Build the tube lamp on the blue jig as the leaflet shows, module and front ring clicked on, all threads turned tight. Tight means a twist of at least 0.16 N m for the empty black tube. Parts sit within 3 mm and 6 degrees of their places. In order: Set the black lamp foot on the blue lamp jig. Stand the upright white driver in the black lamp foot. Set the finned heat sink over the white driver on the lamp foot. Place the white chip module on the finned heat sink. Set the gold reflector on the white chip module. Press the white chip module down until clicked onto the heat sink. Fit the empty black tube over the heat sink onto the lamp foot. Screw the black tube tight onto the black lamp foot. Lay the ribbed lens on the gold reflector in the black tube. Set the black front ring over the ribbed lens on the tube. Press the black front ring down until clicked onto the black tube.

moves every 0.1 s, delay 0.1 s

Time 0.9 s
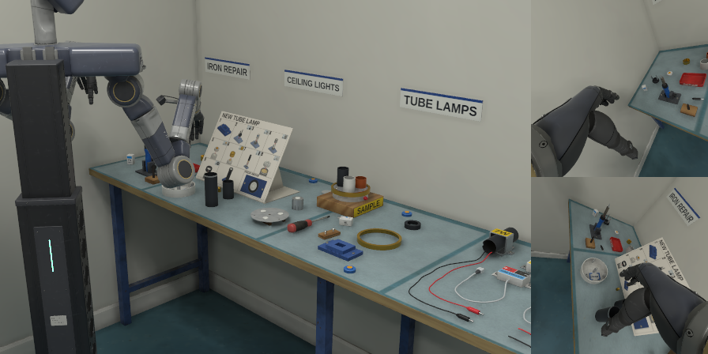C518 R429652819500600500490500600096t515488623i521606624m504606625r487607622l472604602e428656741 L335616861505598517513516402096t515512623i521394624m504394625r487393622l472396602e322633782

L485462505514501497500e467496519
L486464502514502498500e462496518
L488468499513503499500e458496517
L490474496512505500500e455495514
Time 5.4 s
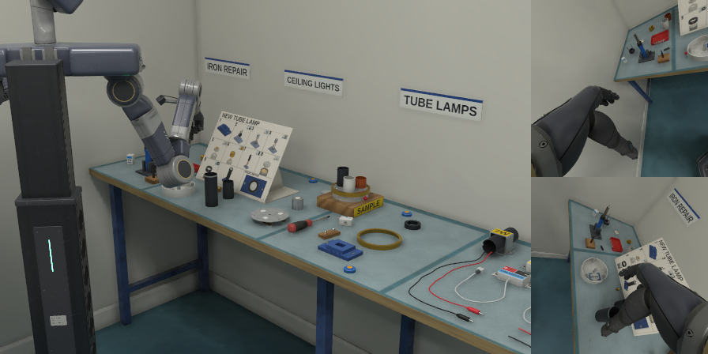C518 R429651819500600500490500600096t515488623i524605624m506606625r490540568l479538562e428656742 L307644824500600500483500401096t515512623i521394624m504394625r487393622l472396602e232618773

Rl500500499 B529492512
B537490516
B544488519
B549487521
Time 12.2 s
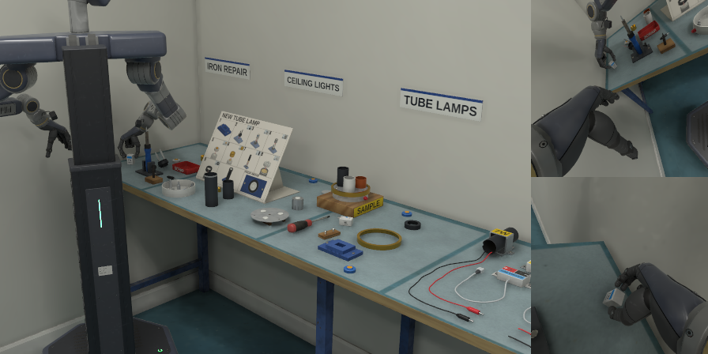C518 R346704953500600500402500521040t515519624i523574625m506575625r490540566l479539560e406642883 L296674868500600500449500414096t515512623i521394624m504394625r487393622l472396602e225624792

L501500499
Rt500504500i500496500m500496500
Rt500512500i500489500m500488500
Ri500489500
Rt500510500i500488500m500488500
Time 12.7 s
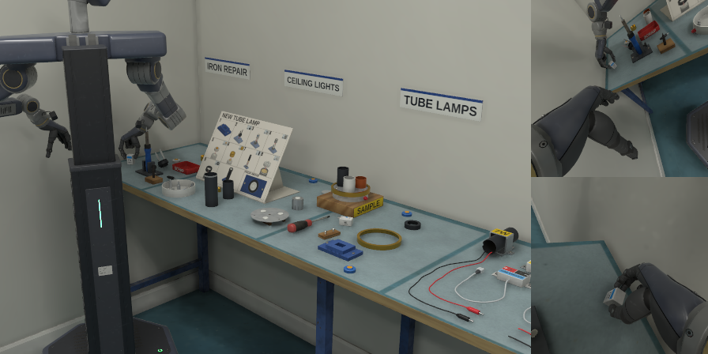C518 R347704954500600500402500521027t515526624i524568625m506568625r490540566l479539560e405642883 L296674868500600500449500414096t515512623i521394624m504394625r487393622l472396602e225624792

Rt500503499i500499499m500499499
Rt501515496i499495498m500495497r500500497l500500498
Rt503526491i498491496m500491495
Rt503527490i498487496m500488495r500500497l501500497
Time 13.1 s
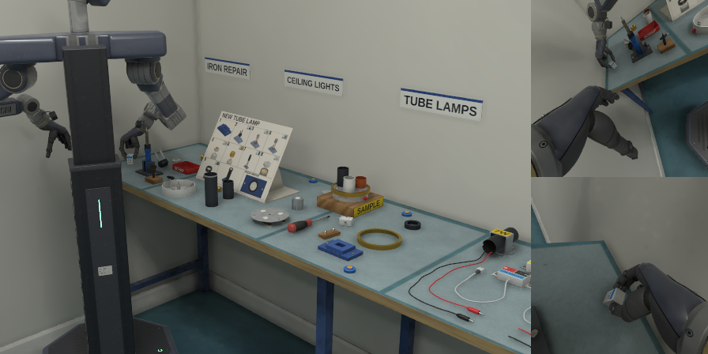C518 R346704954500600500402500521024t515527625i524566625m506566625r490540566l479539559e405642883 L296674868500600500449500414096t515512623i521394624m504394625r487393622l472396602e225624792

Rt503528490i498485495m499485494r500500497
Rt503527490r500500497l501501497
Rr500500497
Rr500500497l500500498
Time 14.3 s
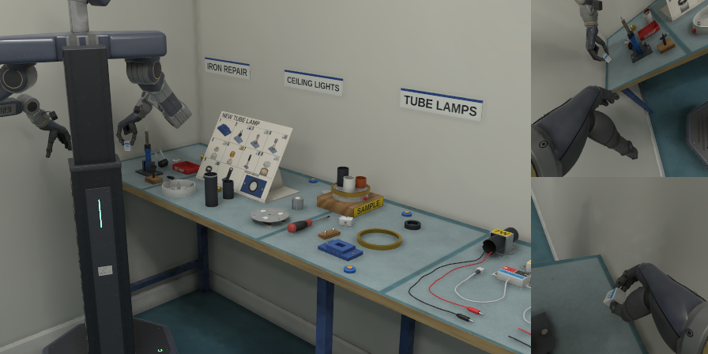C518 R345685949500600501402500517022t515528624i523566625m506565625r490541557l478541551e411641882 L296674868500600500449500414096t515512623i521394624m504394625r487393622l472396602e225624792

R492442469499492500500e512488506
R493442468499492500500e508486509
R493442469499492500500
R493445471499493500500
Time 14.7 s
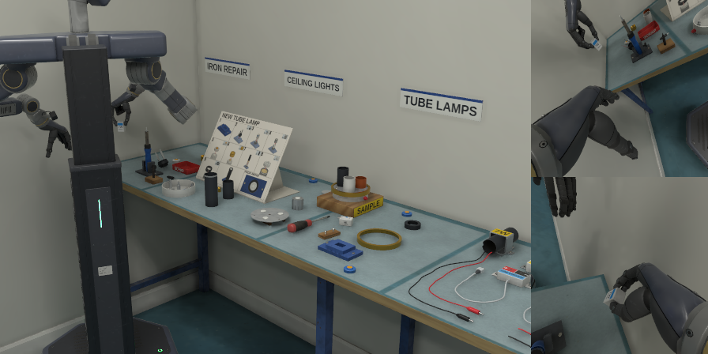C518 R342662937500600501400500507022t515528624i523566625m506565625r490543556l478542550e416637884 L296674868500600500449500414096t515512623i521394624m504394625r487393622l472396602e225624792

R494455476499495500500
R496468482499497500500
R498483490
R499494496
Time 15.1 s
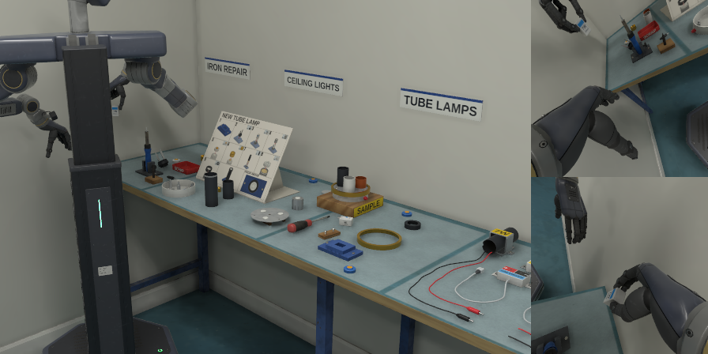C518 R340642927500600500400500500022t515528624i523566625m506565625r490543556l478542550e417631888 L296674868500600500449500414096t515512623i521394624m504394625r487393622l472396602e225624792

hold
hold
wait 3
Li501500500r500508501l500501501
Li502500500m501500500r500538496l502520507
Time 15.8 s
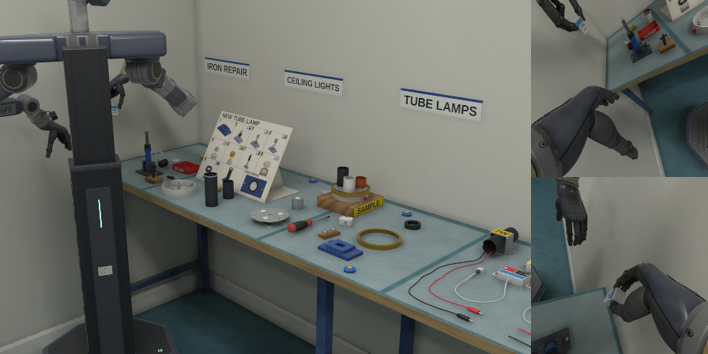C518 R340642926500600500400500499022t515528624i523566625m506565625r490543556l478542550e416630889 L296674868500600500449500414096t515512623i521394624m504394625r487393622l472396602e225624792

Lm502500500r502563471l505552499
Li502500500r502555450l507563472
Lr502528451l505543452
Lr501506472
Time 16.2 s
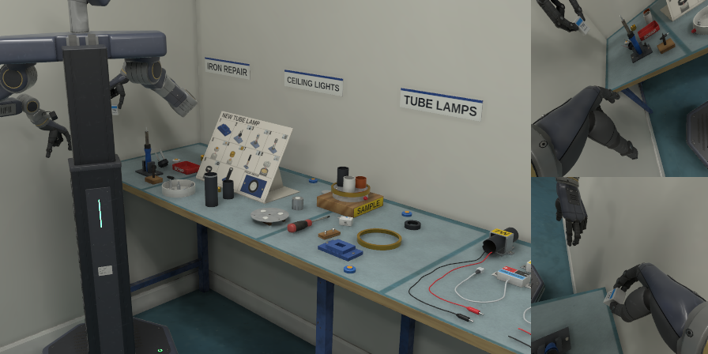C518 R340642926500600500400500499022t515528624i523566625m506565625r490543556l478542550e416630889 L296674868500600500449500414096t515512623i523395624m506394625r489459585l478457591e225624792

Ll500500481
Lr500499497
Lr500500498l501500498 B500500497
B499499490
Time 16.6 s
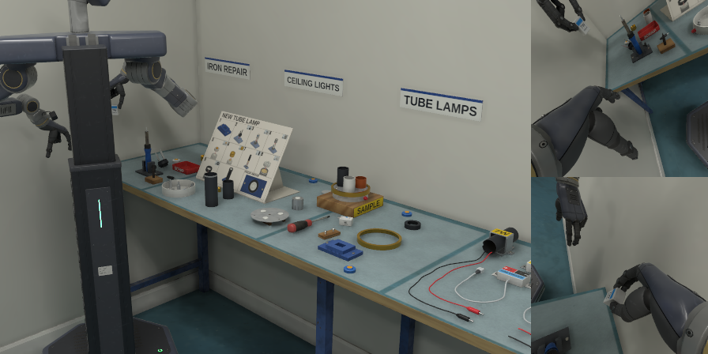C518 R340642926500600500400500500022t515528624i523566625m506565625r490543556l478542550e416630889 L296674868500600500449500414096t515512623i524395624m506394625r490460567l478461561e225624792

Lr500500499 B499499479
B498498468
B497497457
B497496448
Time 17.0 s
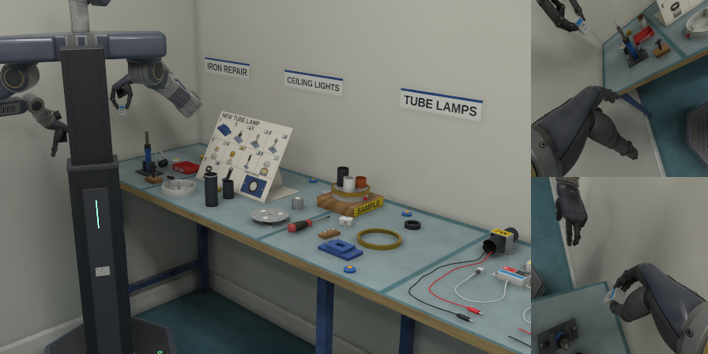C518 R350642926500600500400500507022t515528624i523566625m506565625r490543556l478542550e422630884 L303674871500600500442500418096t515512623i524395624m506394625r490460566l479461560e226624799

B497496440
B496496434
B495496429
B495495425
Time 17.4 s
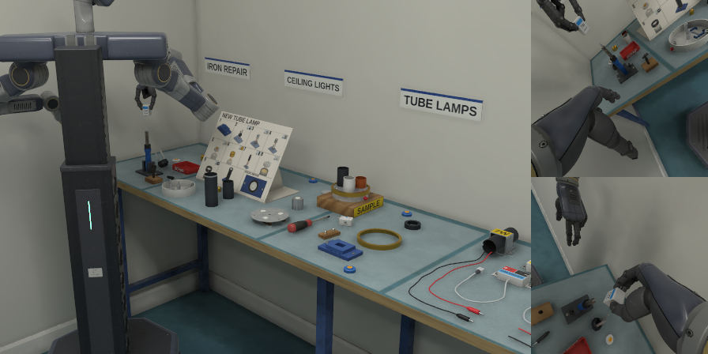C518 R378642922500600500403500526022t515528624i523566625m506565625r490543556l478542550e439630868 L320674877500600500428500431096t515512623i524395624m506394625r490460566l479461560e231624820

B495495423
B495495423
B495496425
B495496428
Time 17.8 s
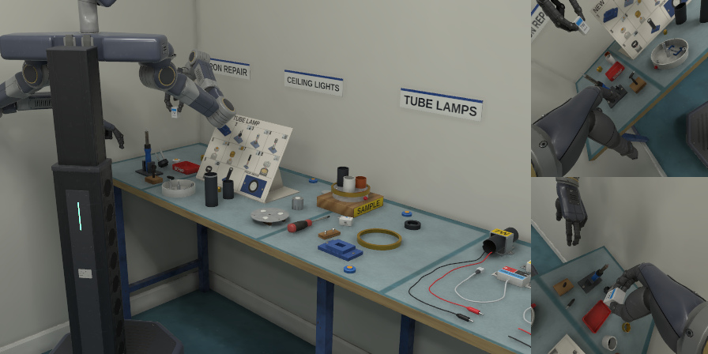C518 R409642910500600500412500548022t515528624i523566625m506565625r490543556l478542550e456630843 L343674880500600500414500450096t515512623i524395624m506394625r490460566l479461560e242624845

B496496432
B497496439
Rt501527490i499486496 B497496447
B497497455
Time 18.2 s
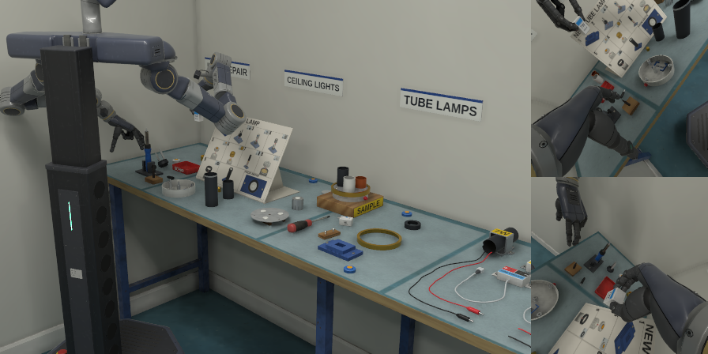C518 R433642894500600500424500564022t515528624i523566625m506565625r490543556l478542550e466630818 L362674878500600500405500468096t515512623i524395624m506394625r490460566l479461560e257624865

B498498464
B498498475
B499499487
hold
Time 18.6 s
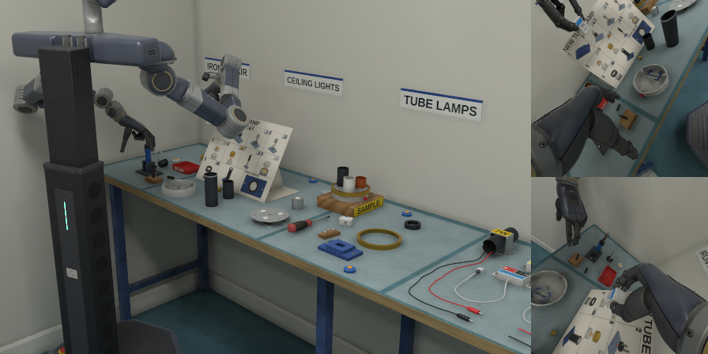C518 R444642885500600500430500572022t514528624i524565625m506565625r490543556l478542550e469630804 L371674875500600500403500477096t515512623i524395624m506394625r490460566l479461560e267624874

hold
hold
hold
hold
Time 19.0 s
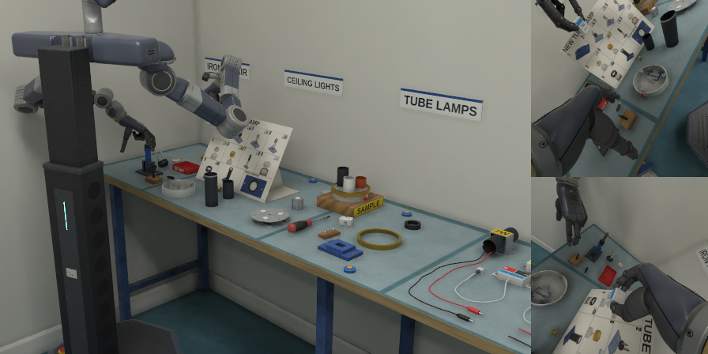C518 R443642885500600500430500572022t514528624i524565625m506565625r490543556l478542550e469630803 L371674876500600500403500478096t515512623i524395624m506394625r490460566l479461560e267624874

L515499504499497500500t500497501i500506501m500503500
L531498512497493500500t500489501i500515501m500512500
L540497524494489501500t500488501i500514501m500512500
L543497536492485501500t500487500i500511500m500512500e547510526
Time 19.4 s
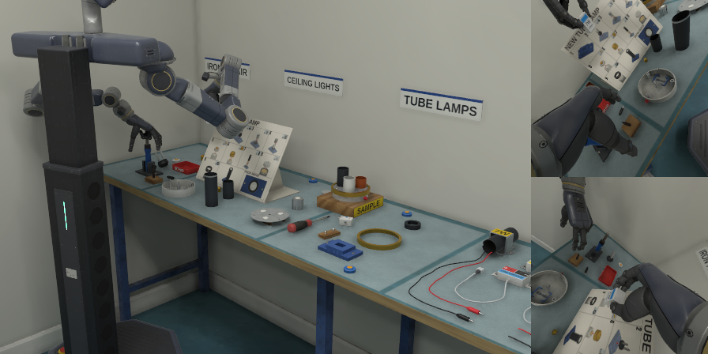C518 R443641884500600500430500572022t514528624i524565625m506565625r490543556l478542550e469630803 L378674878500600498404500473094t515509624i524402626m506398625r490460566l479461560e274628878

Rt503527490 L539496544490481500500t500489500i500509500m500512500e542504522
L532496550490479499500t500494500i500504500m500510500e535500517
L524497554490478498500t500493500i500504500m500505500e528498513
L516499556489477497500t500494500e522497510
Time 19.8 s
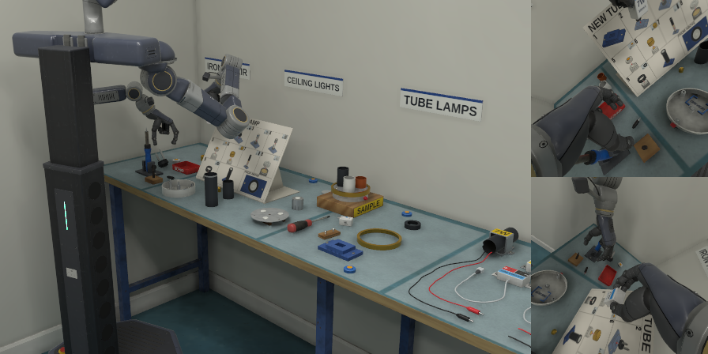C518 R444642885500600500430500572022t515528624i524565625m506565625r490543556l478542550e469630803 L395673897501599483415493449065t515494624i524415626m506414625r490460566l479461560e293631888

L507501557489477496500t501478498i499510499m500508498r500500498l500499498e515497507
L500503558490477495500t500494500i500503500m500504500r501500500l500500499e510499504
L490508557491477494500t500504500i500499500m501500500e504502500
L480512555491478494500t499511501r500500501l500500501e499504497
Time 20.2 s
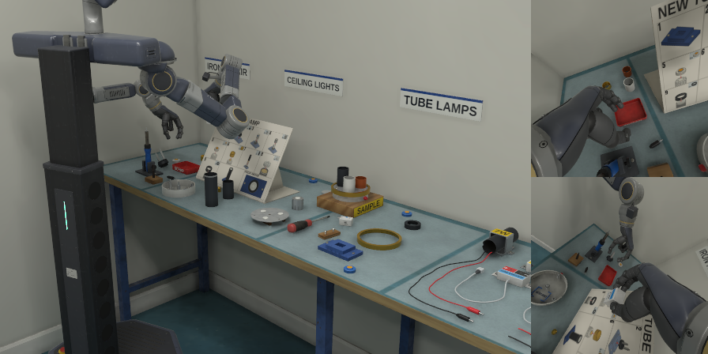C518 R444642885500600500430500572022t515528624i524565625m506565625r490543556l478542550e469631803 L400674924517593468439484422045t516480624i523421625m506420625r490460565l479461559e301629892

L468517549492479493500m500498500e493507493
L461521540493481493500
L457523529494484494500
L460524517496488496500
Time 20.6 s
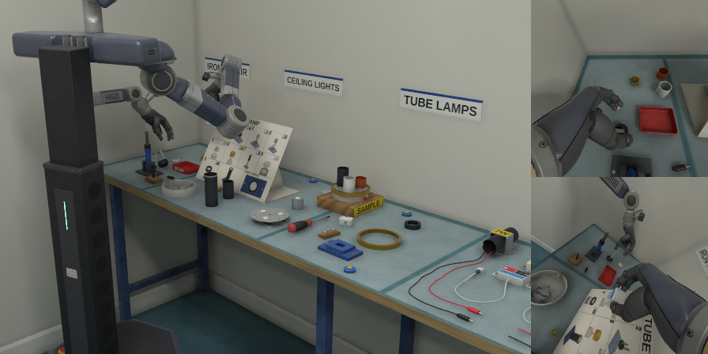C518 R444642885500600500430500572022t515528624i524565625m506565625r490543556l478542550e469630803 L388680943535587464461479410058t515490625i524417625m506417625r490460566l478461560e298633888

L473523507498492498500
Rt504528489i497486495 L487521501
L495512500500499500500
L499503499
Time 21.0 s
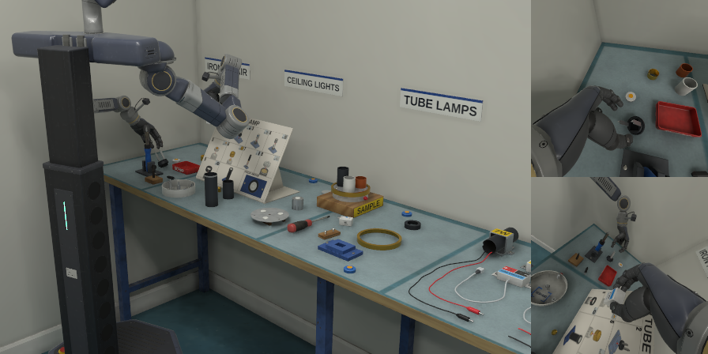C518 R443642885500600500430500572022t515528624i523566625m506565625r490543556l478542550e469630803 L376691948543583465471476407058t515490625i524417625m506417625r490460566l478461560e294638882

hold
hold
L503507496501500500500e502500501
L508515493502501501500
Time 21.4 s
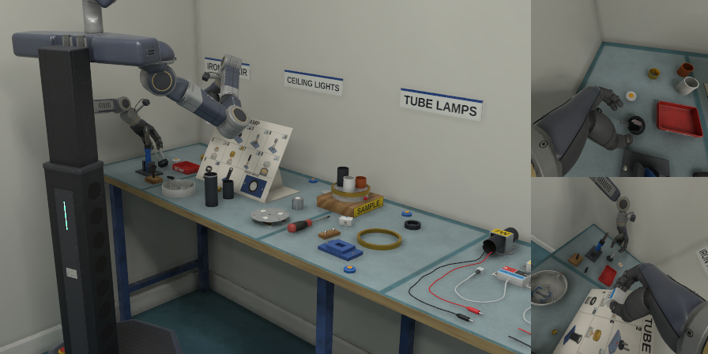C518 R444642885500600500430500572022t516529624i523566625m506565625r490543556l478542550e469630803 L376692948543583465472476407058t515490625i524417625m506417625r490460566l478461560e294639882

L510519491
L510520490
Rt502527490 L510519490
L509517492
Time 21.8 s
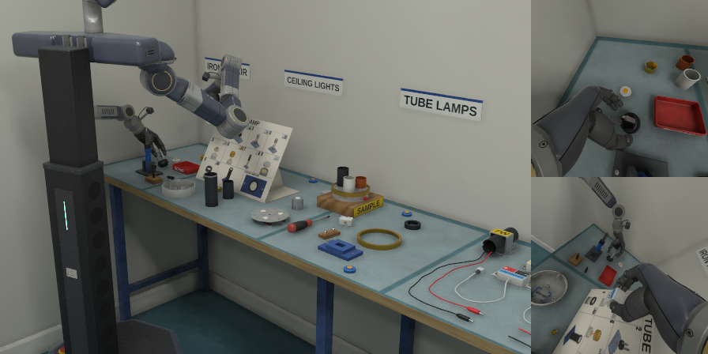C518 R444642885500600500430500572022t516529624i523566625m506565625r490543556l478542550e469630803 L380700945542584466471477407058t515490625i524417625m506417625r490460566l478461560e297641881

L507514493
L505512494
L503506496
L501501498
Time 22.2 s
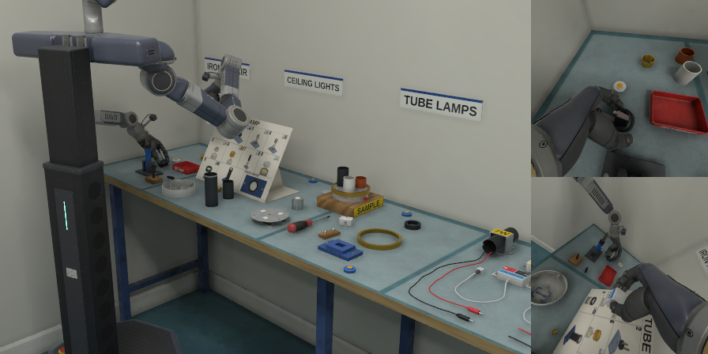C518 R444642885500600500430500572022t515529624i523566625m505565625r490543556l478542550e469630803 L384707942542584466471477407058t515490625i524417625m506417625r490460566l478461560e300643879

hold
Lt500496500i500504500m500504500
Lt500488500i500512500m500512500
hold
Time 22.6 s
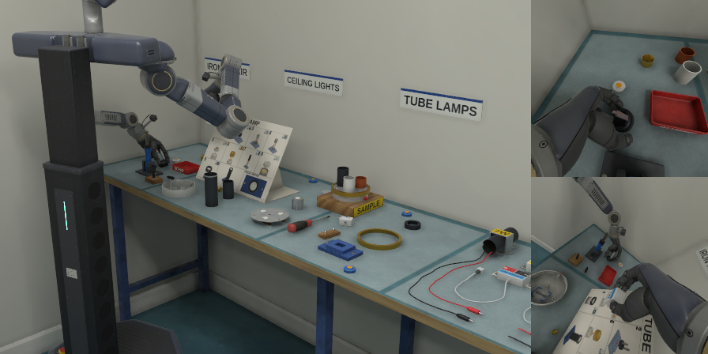C518 R444642885500600500430500572022t515529624i523566625m505565625r490543556l478542550e469630803 L384707942542584466471477407057t515489625i524418625m506417625r490460566l478461560e300643879

Lt500489500i500512500m500512500
Lt500495499i500502499m500501499
Lt501482496i499507498m500506498r500500498l500500498
Lt503470492i498511497m500510496r500500497l501500497
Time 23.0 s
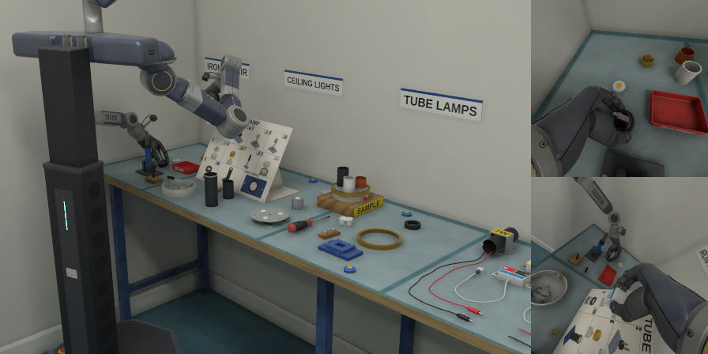C518 R444642885500600500430500572022t515529624i523566625m505565625r490543556l478542550e469630803 L384707942542584466471477407042t515484625i524426626m506426626r490460566l478461560e300643879

Lt503468490i498515496m500514495
Lt503468490i498518496m500517495r500500497l501499497
Lr500500497
Lt503469491l500500498
Rt501527490i499485496 Lr500500497l500500498
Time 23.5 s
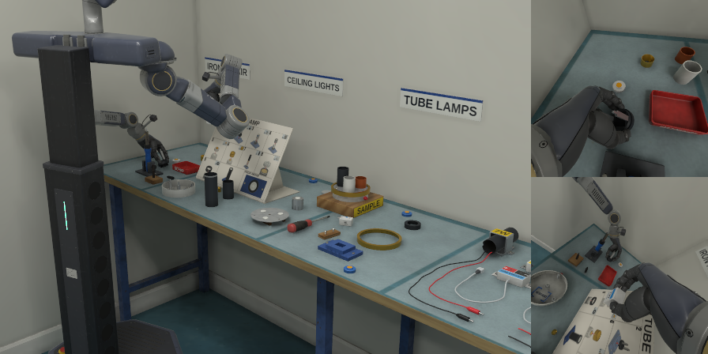C518 R444642885500600500430500572022t515529624i523566625m505565625r490543556l478542550e469630803 L384707942542584466471477407040t515481624i524426625m506425625r490460562l479460556e300643879

hold
L500496499r500499497l500499498
L500483499501502501500e496493506
L502468498502506502500e493488511
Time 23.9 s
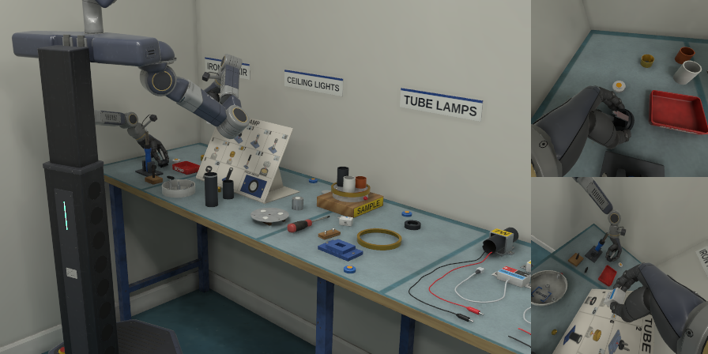C518 R444642885500600500430500572022t515529624i523566626m506565625r490543556l478542550e469630803 L384707942542584466471477407040t515481624i524426625m506425625r490460559l479460553e300643879

L509461494504515503500r500499498l500499498e498483516
L516462490506523505500e505479521
L521468486508527506500
L523476483509528505500r499498499
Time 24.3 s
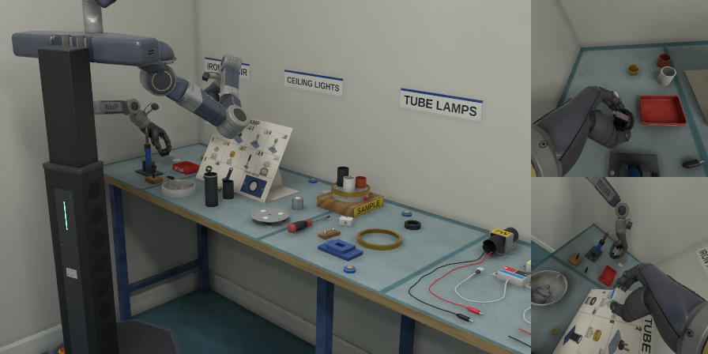C518 R443642885500600500430500572022t515529624i523566626m506565625r490543556l478542550e469630803 L386694940533587465457480412040t515481624i524426625m506426625r490459557l478459552e298637885

L523481480509528504500
L522484478509527503500
L521487475510526502500
L520490472511526501500e511492507
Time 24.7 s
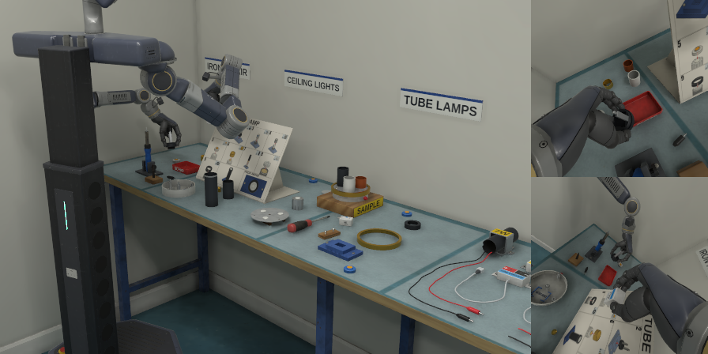C518 R444642885500600500430500572022t515529624i523566626m506565625r490543556l478542550e469630803 L397684932509595469422487438040t515481624i524426625m506426625r490457556l478458551e304631891

L519493466511526500500e508495505
L518495459512525499500e506500501
L515497451513524498500e501505497
L512498446512522497500e499506496
